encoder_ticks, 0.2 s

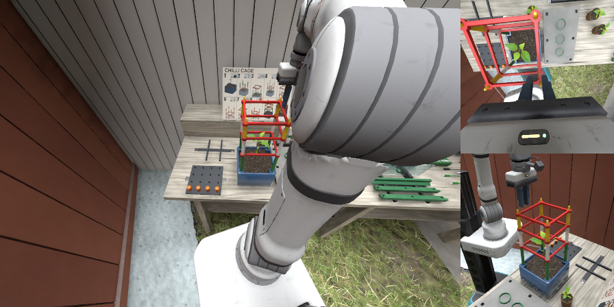R joints 33 -3 98 0 86 -14, 387 -209 461, 0 0 -100, -32 -95 0, 18. Torso joints 465. Base. Head -18 48. Camera -1 125 735, 64 -21 -74, -31 -95 0
2418,2015,3158,2047,3022,1893,18,465,0,0,2048,1844,2593

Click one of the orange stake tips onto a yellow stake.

2368,1994,3119,2048,3083,1942,38,465,0,0,2048,1845,2594
